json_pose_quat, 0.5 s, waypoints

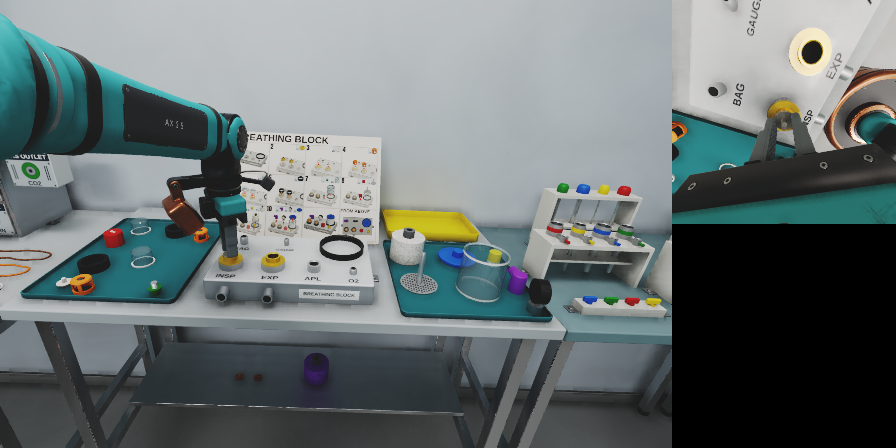R 574 -232 92, 0 0 -100, -96 -28 0, 22. Camera -76 -241 436, 86 -29 -41, -30 -95 4
{"arm": {"position": [0.574, -0.232, 0.092], "rotation": [0.000, 0.800, -0.600, 0.000], "gripper": 0.022}}

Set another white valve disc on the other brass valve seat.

{"arm": {"position": [0.579, -0.211, 0.125], "rotation": [0.001, 0.800, -0.600, 0.001]}}
